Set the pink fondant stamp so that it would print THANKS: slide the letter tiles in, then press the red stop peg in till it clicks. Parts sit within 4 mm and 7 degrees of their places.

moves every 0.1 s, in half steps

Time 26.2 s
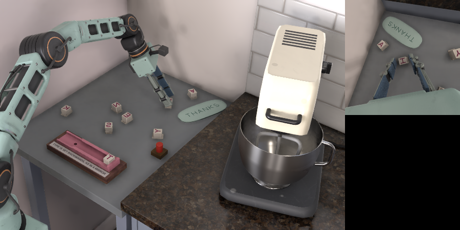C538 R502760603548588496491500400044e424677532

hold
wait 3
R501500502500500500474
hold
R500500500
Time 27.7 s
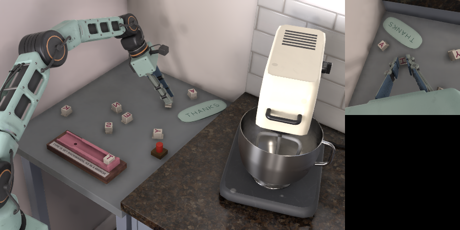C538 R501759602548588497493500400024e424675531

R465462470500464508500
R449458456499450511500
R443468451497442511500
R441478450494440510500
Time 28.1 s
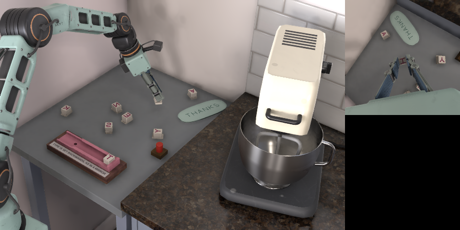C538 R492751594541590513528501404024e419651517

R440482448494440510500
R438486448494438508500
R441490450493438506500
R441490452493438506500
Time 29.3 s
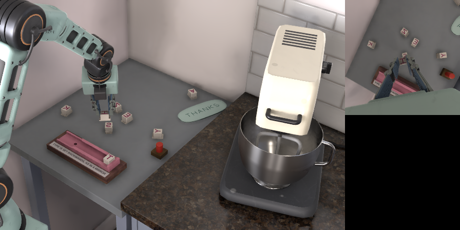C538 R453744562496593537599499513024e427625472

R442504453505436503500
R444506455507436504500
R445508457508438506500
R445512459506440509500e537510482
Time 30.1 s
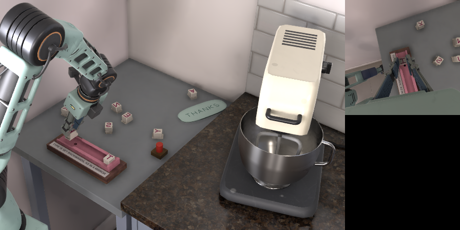C538 R432748547462588530561500579024e438627464

hold
R502502499
hold
hold
hold
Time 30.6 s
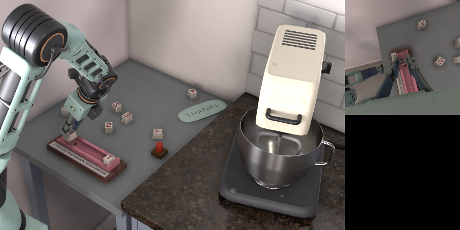C538 R432748546461587529560500580024e439627464

R502504499
R504508499502500501500
R502510499503498503500
R500510500
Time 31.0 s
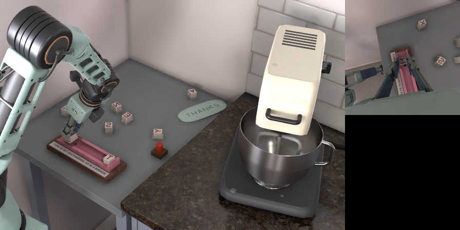C538 R433750546460586530560500580024e441628464

R502510499
R504510499
R504512499
R504512499
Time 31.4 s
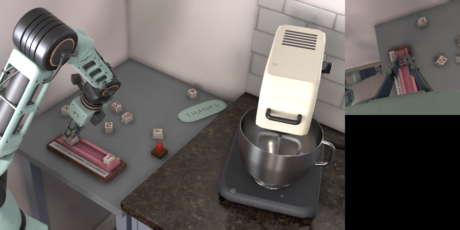C538 R433753546459586530560500580025e443629465

R507506494
R513504488
R524504481
R538504471
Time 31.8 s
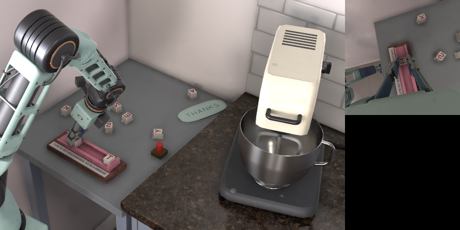C538 R437753543459586530559500580025e444630463

R550504462
R558504455
R564502452
R560502453
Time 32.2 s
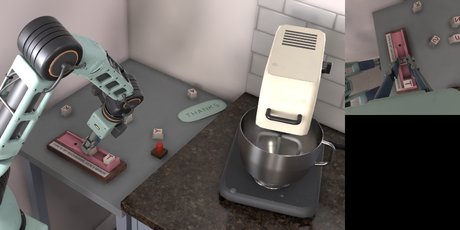C538 R450753533459586530560500580025e447630458

R551502459
R542502470
R528502480
R514502490
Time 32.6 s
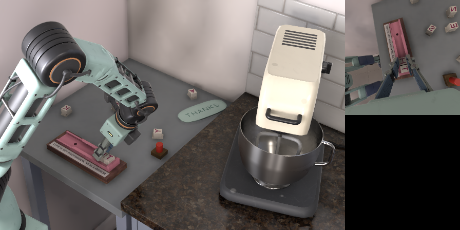C538 R458753527459586530560500580025e449631455

R507502496
hold
hold
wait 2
R500502500500500500519
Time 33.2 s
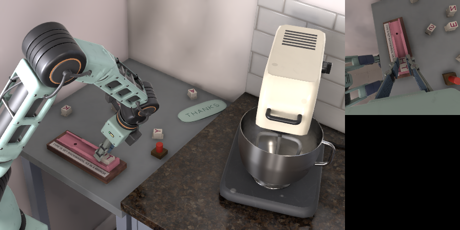C538 R458753527459586530559500580025e449631454

hold
R500500500
hold
hold
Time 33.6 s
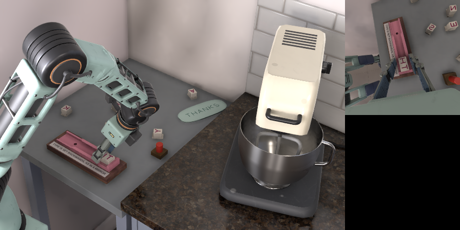C538 R458753527459586530559500580044e449631454

hold
R500494500500502500500
R503484503498504499500
R510472516495512495500
R522460537491526490500
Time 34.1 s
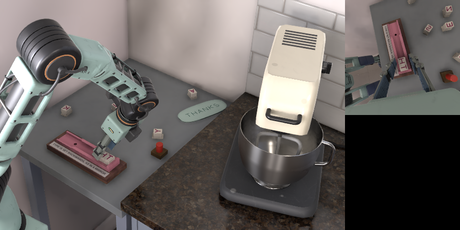C538 R460750529462587530563500578044e445629455

R536458557488540487500
R546464572486550485500
R553474581484554488500
R554480585485556490500
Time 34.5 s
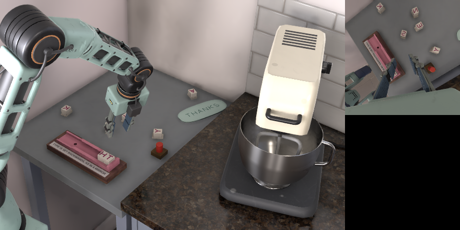C538 R469742543482594530586501551044e438627463

R556486584488558493500
R558488584491560496500
R558492584493560498500
R560496585496562499500
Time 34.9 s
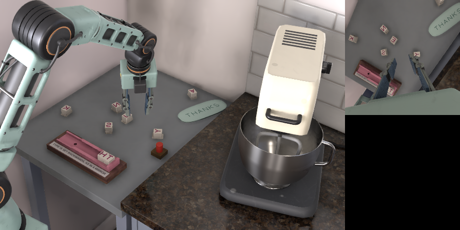C538 R482739562497597525600501509044e441632478

R560500585499562498500
R560502585503560497500
R558504584508560498500
R560508583511560495500
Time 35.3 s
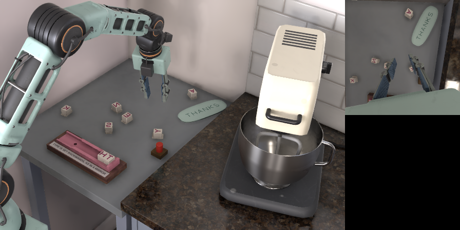C538 R494740581509597524593500464044e443641494

R560512583512560493500
R558514584516558490500
R557520582517558485500
R556524578518556483500
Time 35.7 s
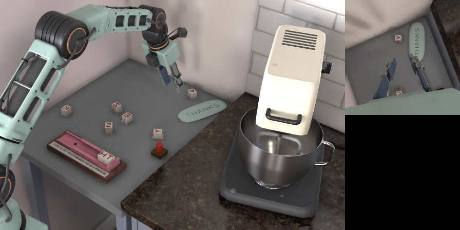C538 R507743599527593525569500428044e441653510

R553530575518552481500
R546538564513544480500
R533536547508532483500
R519530524506516490500
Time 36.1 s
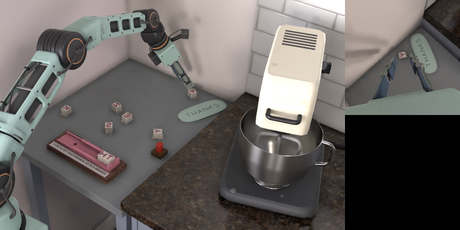C538 R516750613546586521542500409044e437672525

R510518506
hold
hold
hold
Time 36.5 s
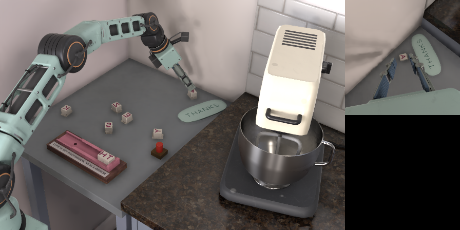C538 R517752614548585522540500408044e437674526

hold
R500502500500502500500
hold
R500500500
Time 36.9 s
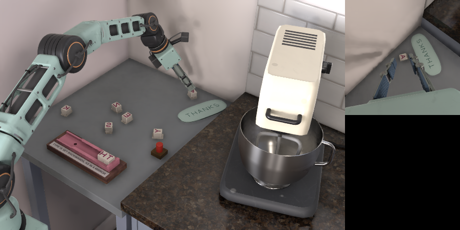C538 R517753614548585521539501408044e437674526

hold
hold
R504508501500498500500
R511518503
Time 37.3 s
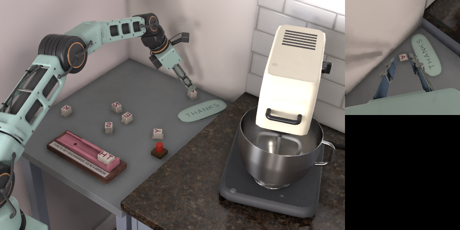C538 R518753614548585522540500408044e437674526

R516526506499498498500
R516526506
R514522505
R512518505500498500500
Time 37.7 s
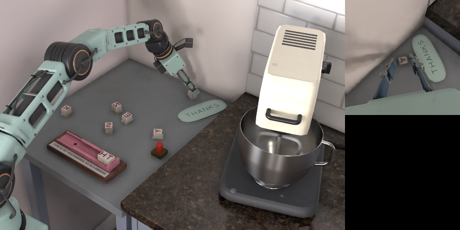C538 R521758615549585522541500409044e440680527

R507512504
R505508503
hold
R500502500
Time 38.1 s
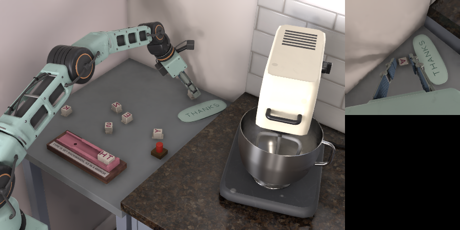C538 R522760616548585522541500409044e441683528

hold
hold
hold
R500500500500500500475
hold
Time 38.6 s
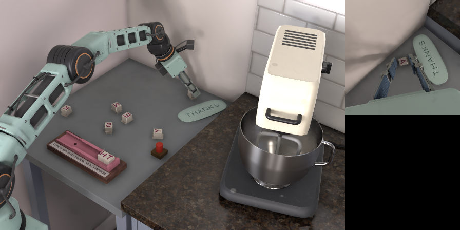C538 R522760616549585522541500409036e441682527

hold
hold
hold
hold
R500498500
